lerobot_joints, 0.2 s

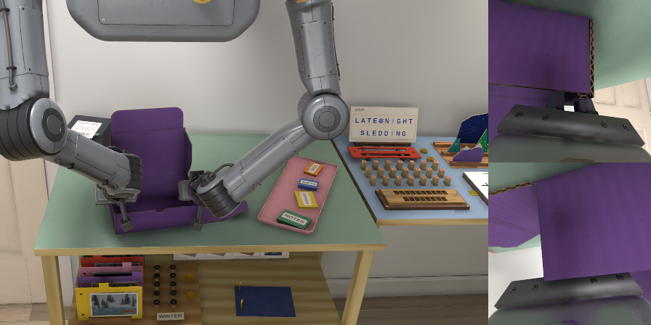R joints -14 20 -79 74 66 -10 35, 217 -103 52, 85 4 -53, -5 100 0, 2. L joints -40 0 -33 86 38 -2 3, 197 102 43, 70 9 -71, -8 100 5, 22. Torso joints 728. Base. Camera -1019 105 870, 83 -23 -50, -22 -97 8
{"right_j1.pos": -14.1, "right_j2.pos": 19.5, "right_j3.pos": -78.7, "right_j4.pos": 74.0, "right_j5.pos": 66.4, "right_j6.pos": -10.1, "right_j7.pos": 34.7, "right_grip.pos": 2, "left_j1.pos": -39.5, "left_j2.pos": 0.1, "left_j3.pos": -32.9, "left_j4.pos": 86.0, "left_j5.pos": 37.8, "left_j6.pos": -2.5, "left_j7.pos": 3.4, "left_grip.pos": 23, "t1.pos": 727.7, "forward.pos": 0.0, "left.pos": 0.0, "turn_left.pos": 0.0}

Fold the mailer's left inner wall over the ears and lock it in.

{"right_j1.pos": -14.1, "right_j2.pos": 18.7, "right_j3.pos": -78.6, "right_j4.pos": 73.6, "right_j5.pos": 65.7, "right_j6.pos": -10.9, "right_j7.pos": 34.2, "right_grip.pos": 14, "left_j1.pos": -40.0, "left_j2.pos": 0.3, "left_j3.pos": -32.8, "left_j4.pos": 86.3, "left_j5.pos": 37.5, "left_j6.pos": -2.4, "left_j7.pos": 4.3, "left_grip.pos": 11, "t1.pos": 727.4, "forward.pos": -0.1, "left.pos": 0.1, "turn_left.pos": 0.0}
